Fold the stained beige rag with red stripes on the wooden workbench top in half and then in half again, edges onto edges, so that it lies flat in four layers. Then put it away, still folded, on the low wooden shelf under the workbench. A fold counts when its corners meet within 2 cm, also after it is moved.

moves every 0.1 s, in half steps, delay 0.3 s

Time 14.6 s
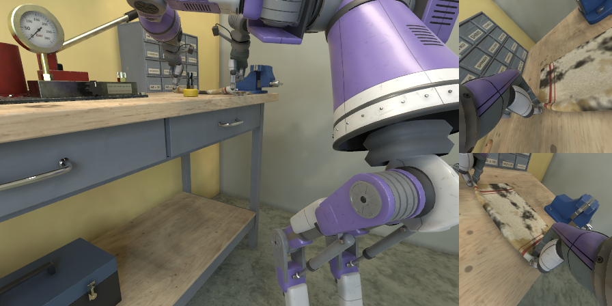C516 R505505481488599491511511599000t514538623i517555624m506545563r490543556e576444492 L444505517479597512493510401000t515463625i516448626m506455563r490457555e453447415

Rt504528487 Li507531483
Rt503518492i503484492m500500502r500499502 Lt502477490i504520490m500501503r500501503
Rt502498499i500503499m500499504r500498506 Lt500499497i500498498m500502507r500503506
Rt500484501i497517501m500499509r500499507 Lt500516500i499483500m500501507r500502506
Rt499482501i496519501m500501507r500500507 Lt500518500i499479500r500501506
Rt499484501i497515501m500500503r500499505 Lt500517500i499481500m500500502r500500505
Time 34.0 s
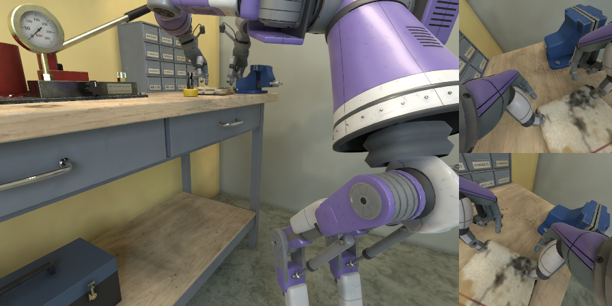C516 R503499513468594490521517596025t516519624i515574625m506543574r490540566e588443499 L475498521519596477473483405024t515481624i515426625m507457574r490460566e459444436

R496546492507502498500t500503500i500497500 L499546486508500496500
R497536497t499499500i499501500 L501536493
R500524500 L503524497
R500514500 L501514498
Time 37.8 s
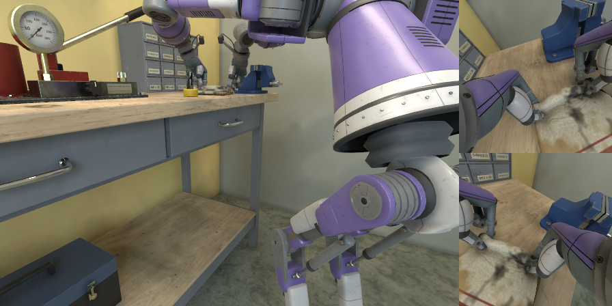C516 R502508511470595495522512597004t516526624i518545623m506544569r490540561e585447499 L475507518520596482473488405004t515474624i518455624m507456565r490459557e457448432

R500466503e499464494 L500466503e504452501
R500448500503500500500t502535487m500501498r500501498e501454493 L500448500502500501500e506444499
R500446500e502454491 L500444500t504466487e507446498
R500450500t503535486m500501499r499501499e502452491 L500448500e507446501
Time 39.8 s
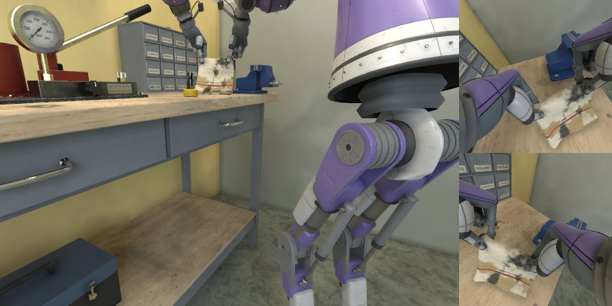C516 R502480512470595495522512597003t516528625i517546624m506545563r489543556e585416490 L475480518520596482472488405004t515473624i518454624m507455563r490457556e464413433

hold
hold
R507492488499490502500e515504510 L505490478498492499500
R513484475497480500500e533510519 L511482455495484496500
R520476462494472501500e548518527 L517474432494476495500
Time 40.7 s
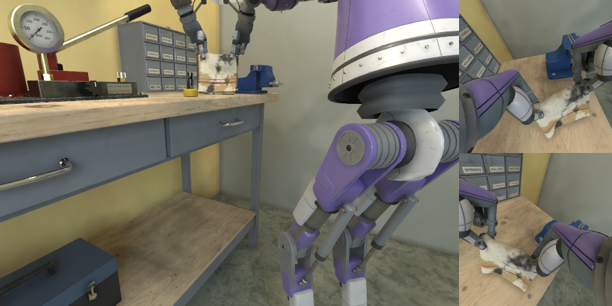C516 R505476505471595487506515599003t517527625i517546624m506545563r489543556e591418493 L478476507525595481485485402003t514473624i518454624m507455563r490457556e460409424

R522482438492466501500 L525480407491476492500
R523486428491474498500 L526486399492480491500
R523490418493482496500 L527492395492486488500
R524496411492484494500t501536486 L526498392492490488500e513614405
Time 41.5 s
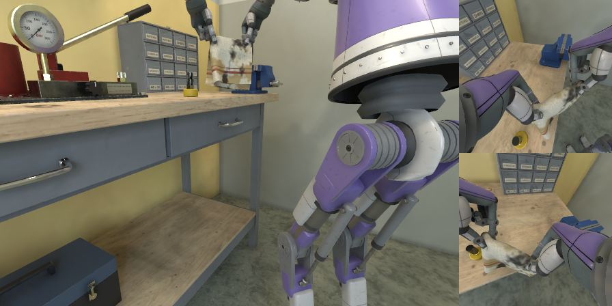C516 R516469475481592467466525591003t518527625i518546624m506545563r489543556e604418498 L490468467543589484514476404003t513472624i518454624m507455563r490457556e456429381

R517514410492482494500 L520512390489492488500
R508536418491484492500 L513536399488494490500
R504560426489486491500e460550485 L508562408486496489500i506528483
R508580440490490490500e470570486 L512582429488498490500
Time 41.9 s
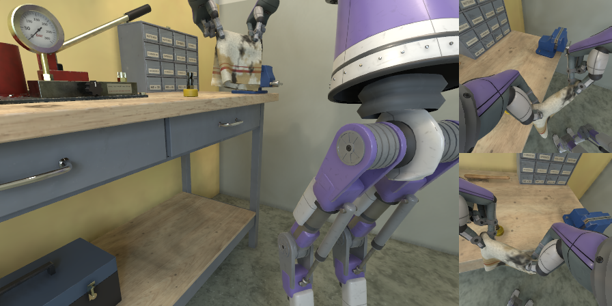C516 R521469455489591460457532585003t518527625i518546624m506545563r489543556e600418497 L496469444551584484519470406003t512472624i518454624m507455563r490457556e468452363

R518592453492494491500e487596487 L520594447489500491500
R532596461494496492500e506622484 L531598456489502494500t506466487
R540596463494496492500e522634477 L541594459491502495500
R550594461494496492500e535628470 L550592458491502495500
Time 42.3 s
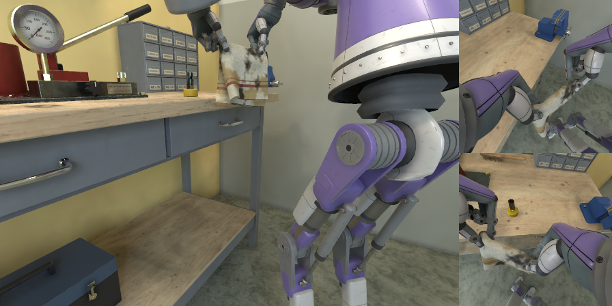C516 R523483440498589454452540578003t519527625i518546624m506545563r489543556e593427494 L499483426558579480520462410003t512472624i518454624m507455563r490457556e487464348

R557588459494496492500e538596472 L556588458492502494500
R560584464493496489500e538564482 L560584461492500494500
R558584470493496489500 L559584469491500495500
R544592487497500495500 L545592486493500502500
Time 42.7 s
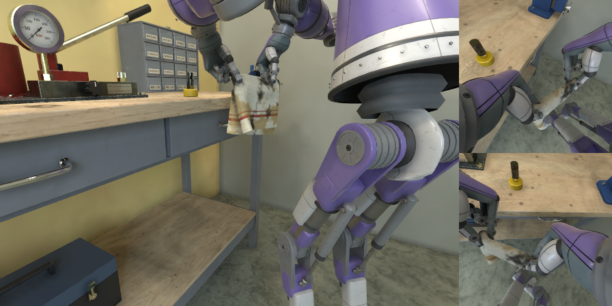C516 R532503432505586449452547574003t519527625i518545624m506545563r489543556e597454489 L509503417561574474517455412003t512472624i518454624m507455563r490457556e503467339

R531600507503504500500 L529598506500500510500
R521602531507504504500 L519600531503502515500
R515594551508504506500 L512592551504502517500
R514588568510506510500 L511586569508502519500
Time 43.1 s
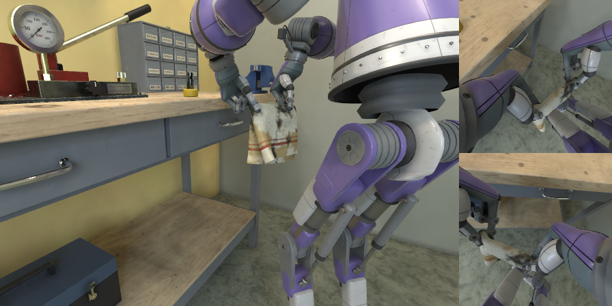C516 R543522427510584447454551573003t519527625i518545624m506545563r489543556e605465486 L520522412562572470517450415003t512472624i518455624m507455563r490457556e516468336

R513578575509508515500 L512576577509504520500
R514570574507506516500 L510566576510506519500
R514560568507506514500 L508558569509504518500
R510548557507504511500 L507548558507502514500
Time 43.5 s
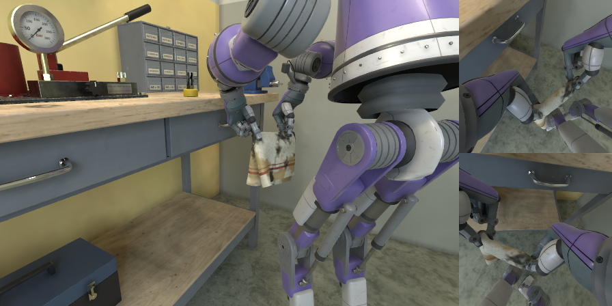C516 R547542438503587452454545577003t518527625i518545624m506545563r489543556e615470485 L522542424553580472521456412003t512472624i518454624m507455563r490457556e520479343

R506534543505504509500 L506534543505502509500e519526534
R504518524 L502518523503502505500
hold
L500500497502500501500
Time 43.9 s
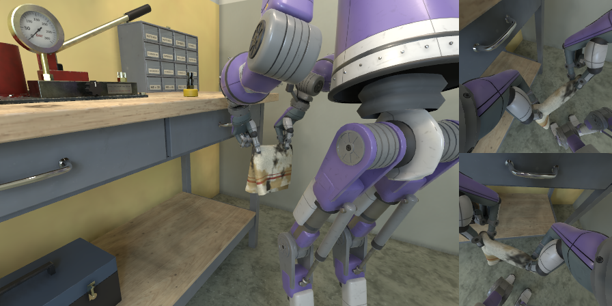C516 R549554451494589455453537580003t518527625i518546624m506545563r489543556e625472484 L524554438543587475522463410003t512472624i518454624m507455563r490457556e523488355

hold
hold
hold
hold
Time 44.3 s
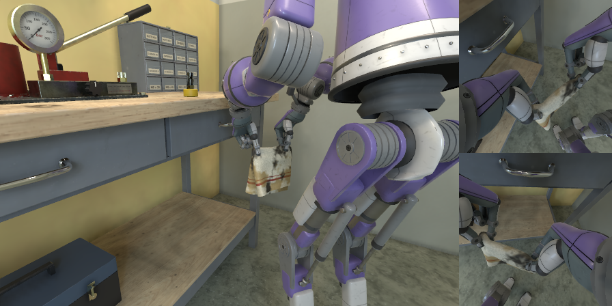C516 R549555453492589456454536581003t518527625i518546624m506545563r489543556e627473484 L524555439541588476523465409003t512472624i518454624m507455563r490457556e525490357

hold
hold
hold
hold
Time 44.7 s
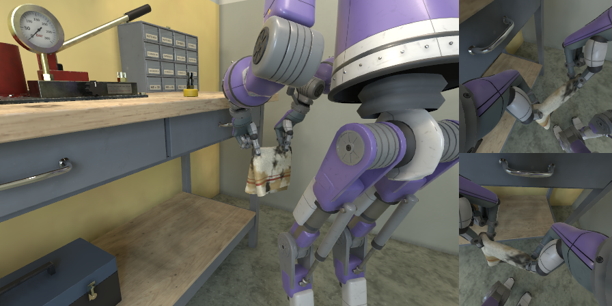C516 R549555453492589456454536581003t518527625i518546624m506545563r489543556e627473484 L524555439541588477523465409003t512472624i518454624m507455563r490457556e525490357

hold
hold
hold
hold
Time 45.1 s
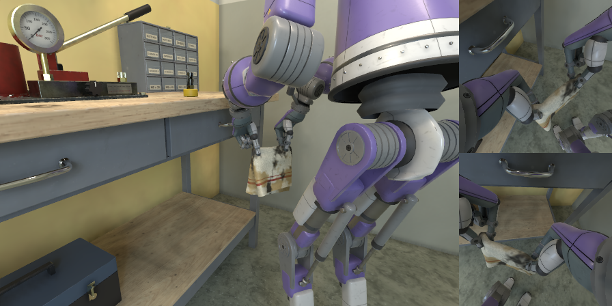C516 R549555453492589456454536581003t518527625i518546624m506545563r489543556e627473484 L524555439541588477523465409003t512472624i518454624m507455563r490457556e525490357

R500504500 L500504500
R500514497e504522498 L500514497498500499500e488508498
R502526494497500500500e508542499 L501524496e483516496
R502536494e510556500 L499534494497500500500e483526496
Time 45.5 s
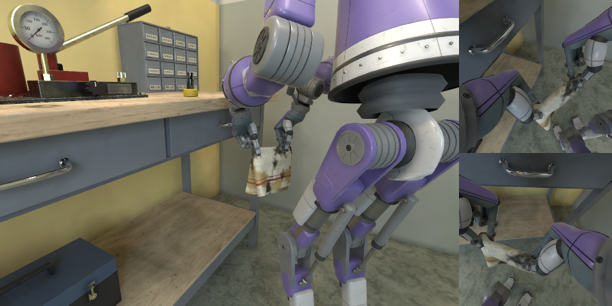C516 R549555453492590456454536581003t518527625i518546624m506545563r489543556e627473484 L524555439541588477523465409003t512472624i518454624m507455563r490457556e525490357

R501540498e509560502 L500540497e484532497
R500550500e507566498 L500550500e483536499
R499550502e506562499 L499550502e484536500
R500550500e504560498 L500550500e487536500
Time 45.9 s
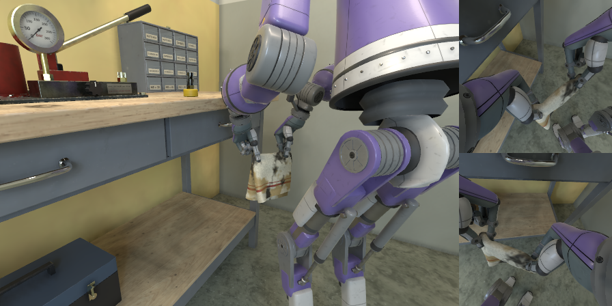C516 R549563451492589455454537580003t518527625i518546624m506545563r489543556e628484483 L524563438541588475523463410003t512472624i518454624m507455563r490457556e521495356

R500540503e506552502 L500540500e490534500
R500538503e504550501 L499538502e490534500
R499536502e503548503 L499536502e492534501
R500540500e503550500 L499540502e493536499
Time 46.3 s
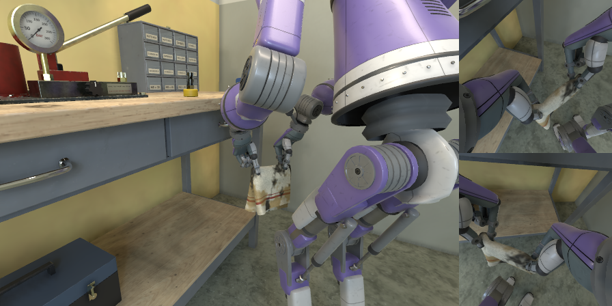C516 R549573451492589455454537581003t518527625i518546624m506545563r489543556e629494483 L524572438541588475523463410003t512472624i518454624m507455563r490457556e519501356

R500540503e503550500 L500540500e492536501
R500540503e503548500 L500538500e493536499
R500540503e502546501 L499538502e492534501
R500540500e496540505 L499542502e492534501
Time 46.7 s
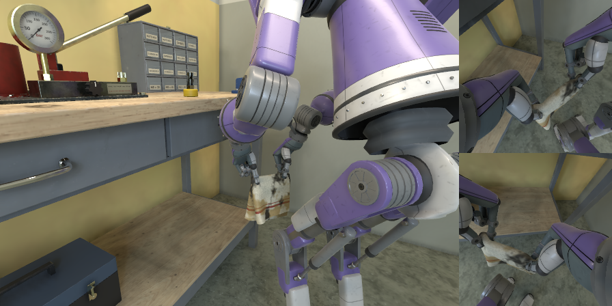C516 R549581451492589455454537581003t518527625i518546624m506545563r489543556e630504483 L524580438541588475523463410003t512472624i518454624m507455563r490457556e517508357

R500540500e493536512 L499542502e492534501
R499540502e485530519 L499542502e492534501
R499540502e482526522 L499540502e492534501
R502542501e479526522 L500542500e492534501
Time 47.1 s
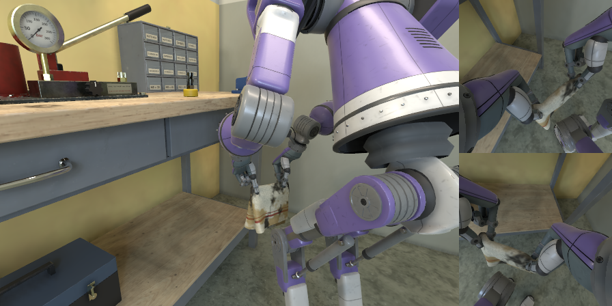C516 R549590452492589455454537581003t518527625i518546624m506545563r489543556e630514484 L524589438541588475523464410003t512472624i518454624m507455563r490457556e516516357

R502540501e478524523 L499538502503500500500e492532501
R499542502503500500500e474522525 L499542502e492532501
R499540502e471520526 L499542502e490532502
R500536503e474518525 L499536502e489532501
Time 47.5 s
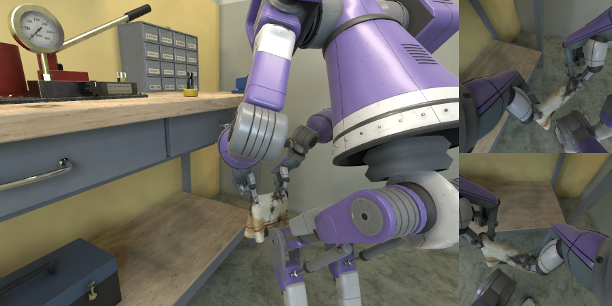C516 R549598452492589455454537581003t518527625i518546624m506545563r489543556e627520488 L524598439541588475523464410003t512472624i518454624m507455563r490457556e514523357

R500526503e478516526 L500526503e487528500
R500516503e483508520 L500516500e487518500
Re490500510 L500506500e490504500
hold
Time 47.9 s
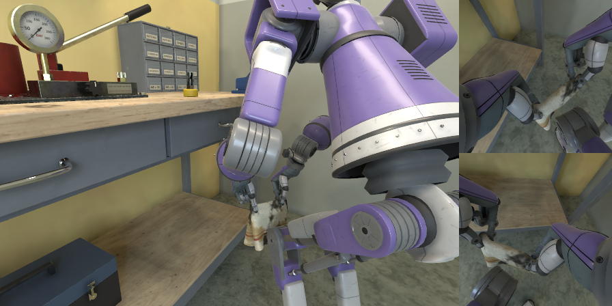C516 R549607452492590456454536581003t518528625i517546624m506545563r489543556e621524493 L524606439541588476523465409003t512472624i518454624m507455563r490457556e512530358

hold
hold
R500502500
hold
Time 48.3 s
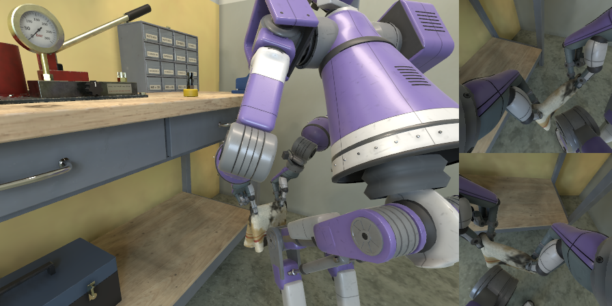C516 R549608453492590456454536581003t518528625i517546624m506545563r489543556e619525496 L524607439541588476523465409003t512472624i518454624m507455563r490457556e510533358

R497496503 L496498502502500501500
R487482510503500503500 L484484510505498504500
R473468517508500506500 L471468520506494505500
R461454525509502508500 L459454528511490506500
R455446530511502509500 L452446533512490507500
R456446528511502509500 L452448533512490507500
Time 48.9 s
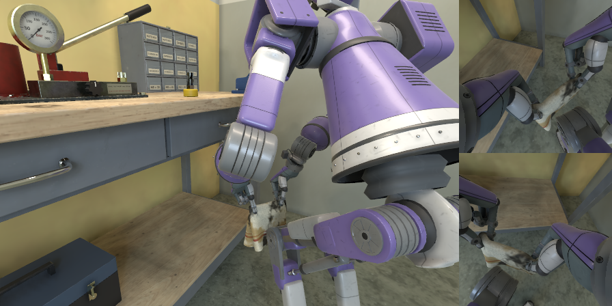C516 R548606454492590457454535581003t518528625i517546624m506545563r489543556e618525496 L523606440540589478524466409003t512472624i518454624m507455563r490457556e510532357

R461454525509502508500 L457454530511490506500
R469462519506500505500 L465464523509492505500
R477472515505500504500 L476474517505496504500
R489488507
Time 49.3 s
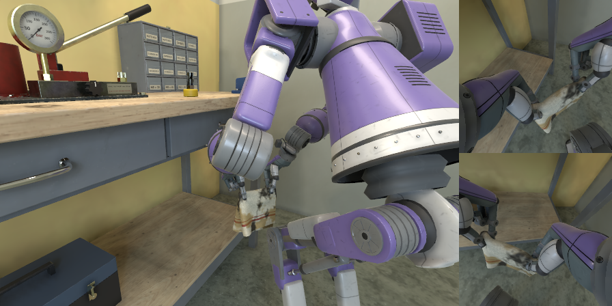C516 R539596460485592464453525584003t518528625i517547624m506545563r489543556e615521499 L513596447537592488532475409002t512472624i518454624m507455563r490457556e507531357

L497496503
R500500500
hold
hold
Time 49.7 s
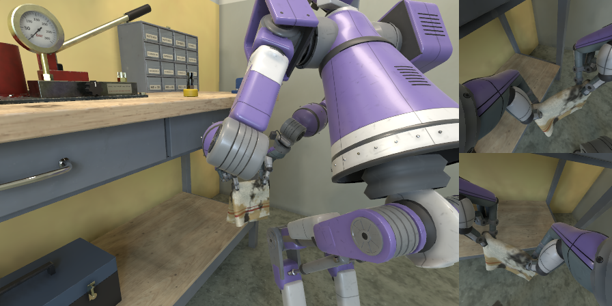C516 R534590463483593467452521585003t518528625i517547624m506545563r489543556e612518500 L508590451535593493536479409002t511471624i518454624m507455563r490457556e505531358

R500504500 L501504498
R500512500e500514500 L500512497e500506497
R501522498e503530500 L500522497e497514497
R501530498e506544499 L500530500e493522499
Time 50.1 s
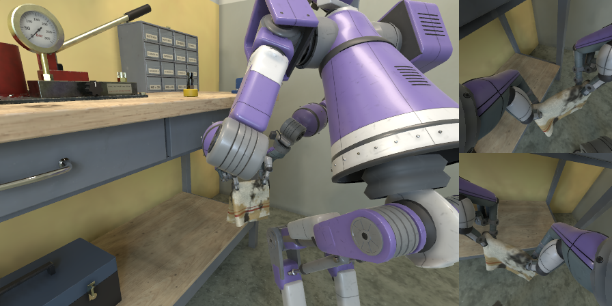C516 R534590463483593467452521585003t518528625i517547624m506545563r489543556e612518500 L508590451535593492536479409002t511471624i518454624m507455563r490457556e505531358

R500538500e506552499 L500538500e494528501
R500546500e503556500 L500546500e496532502
R500556500e501560498 L500554500e497536503
R500550500e497552503 L500548500e497536503
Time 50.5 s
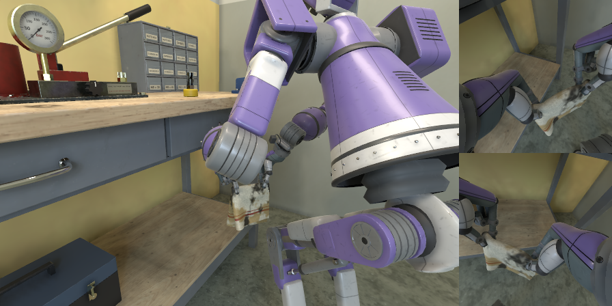C516 R534594463483593467453521585003t518528625i517547624m506545563r489543556e613524500 L508594451535593492536479409002t511471624i518454624m507455563r490457556e505534358

R500546500e491544511 L500546500e496536502
R500542500e487540515 L500544500e496536502
R500542500e486538514 L500542500e496534502
R500544500e484538516 L500544500e497534503
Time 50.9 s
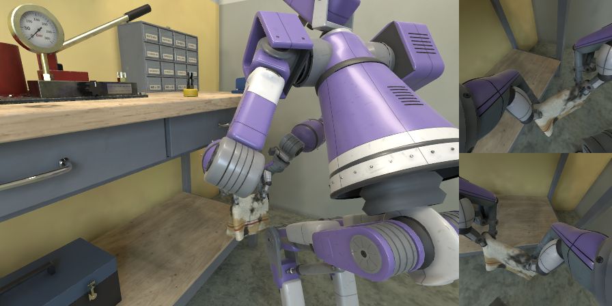C516 R534605463483593467453521585003t518528625i517547624m506545563r489543556e613535500 L508605451535593492536479409002t511471624i518454624m507455563r490457556e504541358

R500542500e484538516 L500542500e497536503
R500542500e484540516 L500542500e497536503
R500544500e486540514 L500544500e497534503
R500542500e486540514 L500542500e497534503
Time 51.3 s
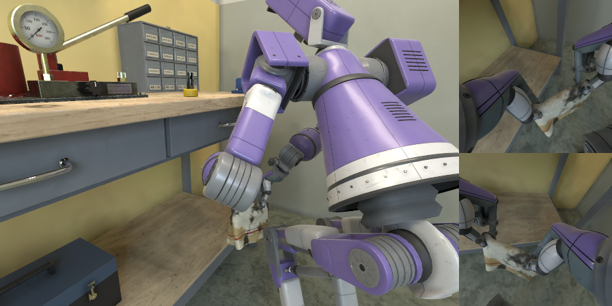C516 R534614462483593467452521585003t518528625i517547624m506545563r489543556e610544503 L508614451535593492536479409002t511471624i518454624m507455563r490457556e503549359

R500538500e487540515 L500538500e496534502
R500540500e486542514 L500540500e496534502
R500544500e486542514 L500544500e497534503
R499540502e486540514 L499540502e497534503
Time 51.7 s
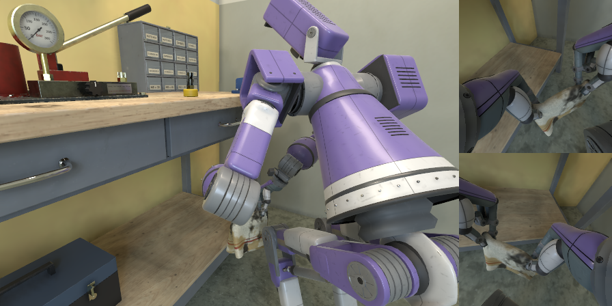C516 R534624462483593467452521585003t518528625i517547624m506545563r489543556e607553506 L508624451535593492536479409002t511471624i518454624m507455563r490457556e503556359

R499540502e486540514 L499540502e497534503
R500538500e486538514 L500538500e499532502
R500538500e484538513 L500538500e499530502
R500540500e484538513 L500540500i506529482e499530502
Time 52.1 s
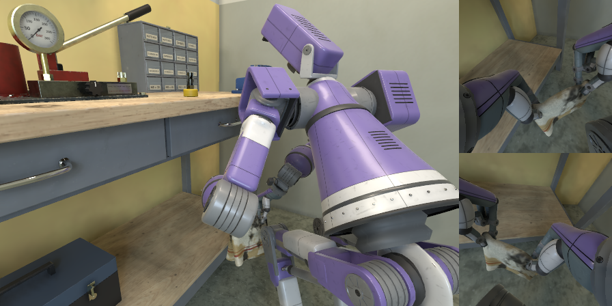C516 R534632463483593467452521585003t518528625i517547624m506545563r489543556e604562509 L508632451535593492536479409002t511471624i518454624m507455563r490457556e502563360

R500540503e483536512 L500540500e497530503
R500540500e480532512 L500540500e499530504
R500540500e478530511 L499540502e499530504
R500536500e480526509 L500538500e500526503
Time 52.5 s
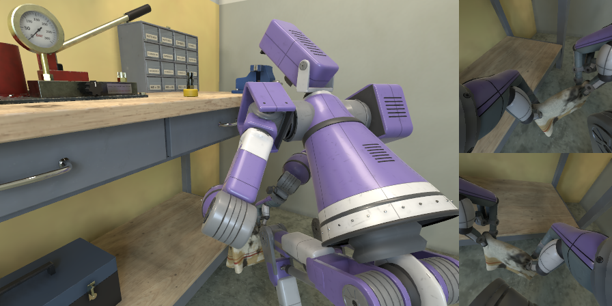C516 R534641463483593467452521585003t518528625i517547624m506545563r489543556e601570512 L508641451535593492536479409002t511471624i518454624m507455563r490457556e502570360

R500532500e480522509 L500534500e499524502
R500524500e481516508 L500524500e497518500
R500516500e486508504 L500514500e497510500
Re493502499 Le498502499
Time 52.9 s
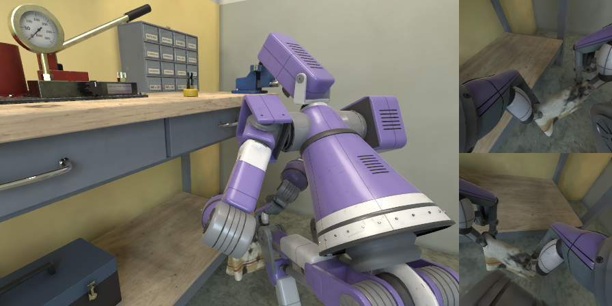C516 R534649463483593467453521585003t518528625i517547624m506545563r489543556e596576514 L508649451535593493536479409002t512471624i518454624m507455563r490457556e502576361

L500502500
R502502501
L500502500
hold
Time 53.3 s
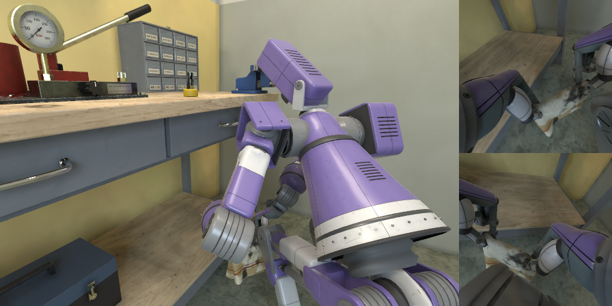C516 R534653463483593467453521585003t518528625i517547624m506545563r489543556e594578515 L508652451535593493536479409002t512471624i518454624m507455563r490457556e501579361

hold
R497488516498504499500e516500506 L496488520497502500500
R493474533494510498500e535496514 L491474542493506499500
R491462549487514497500e539476525 L488462562487510500500
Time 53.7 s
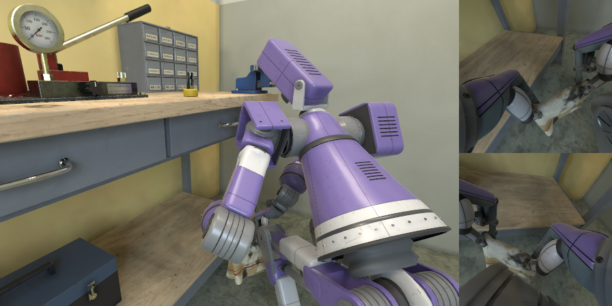C516 R534653463483593467452521585003t518528625i517547624m506545563r489543556e594578516 L508653451535593492536479409002t512471624i518454624m507455563r490457556e501579361

R489456558485514496500e533460529 L486454571484514500500
R489450561485516496500 L486450577482514500500
R487448560485516496500 L483448577482514500500
R477452559485518496500 L473450577484514500500
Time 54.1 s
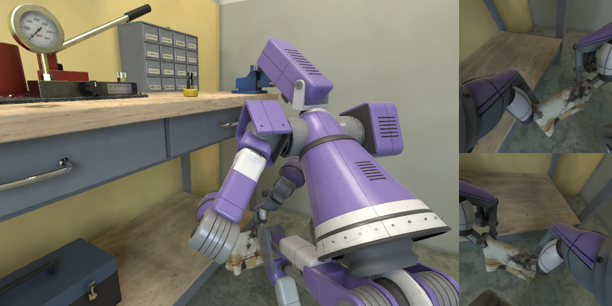C516 R532645472482591462461529587003t518528625i517547624m506545563r489543556e601574520 L506645462534592483530472409002t512472624i518454624m507455563r490457556e489588374

R465462552487520497500 L461458569490516500500
R449474543494522498500 L444472562498518499500t506466487
R436486533501522498500 L431486552507516498500
R426492527504522498500 L422492547511516499500
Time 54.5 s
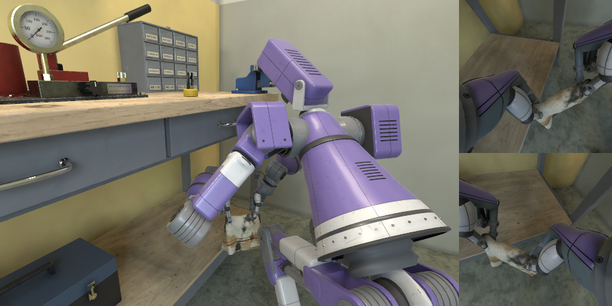C516 R528636483479587456472538588003t517528625i517547624m506545563r489543556e605567524 L501636476532590470522462410002t512472624i518454624m507455563r490457556e476592392

R424496526506522499500 L420496543513516500500
R430498523506520499500e445520473 L424498539511516499500
R435498519504518501500e457538467 L434498534510514500500
R449500515503516500500e470542467 L447498527507510501500
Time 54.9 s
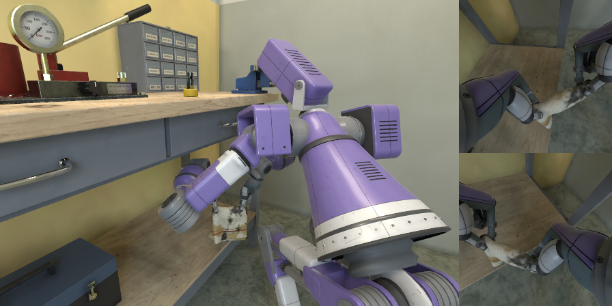C516 R514633490474588460487538591003t517528625i517547624m506545563r489543556e596565522 L487633487529591470510466407003t512472624i518454624m507455563r490457556e467590404

R463500511503512500500e476534473 L461500519506508499500
R479500506e487522484 L477500512
R495500503502502501500
R500500500 L500500500502500501500
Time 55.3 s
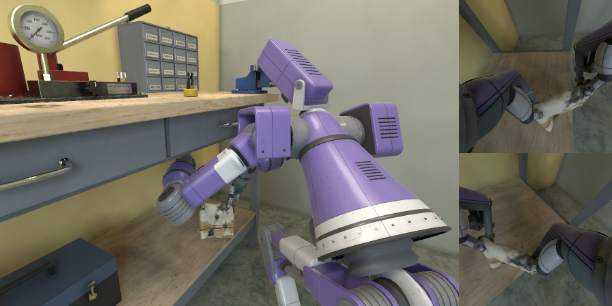C516 R501633494470589465499536593002t516529625i517547624m506545563r489543556e586571516 L473633494527593473501472404002t513472624i518454624m507455563r490457556e464587409

hold
hold
hold
hold
